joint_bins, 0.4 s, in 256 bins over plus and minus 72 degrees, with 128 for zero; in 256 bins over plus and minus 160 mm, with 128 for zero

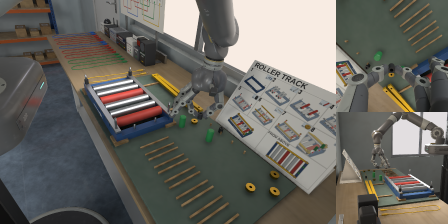R joints 17 55 44 94 -62 60 -132, 624 139 953, -3 1 -100, -94 33 3, 11, tips 0 -20 176, 30 100 175, 0 15 178, -30 95 176. Torso joints 870. Base. Camera 341 -391 1363, 24 78 -58, 97 -24 8

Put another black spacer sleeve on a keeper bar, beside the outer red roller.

118 121 135 140 126 128 123 0 128 128 128 128 128 128 128 128 128 128 128 128 128 128 128 128
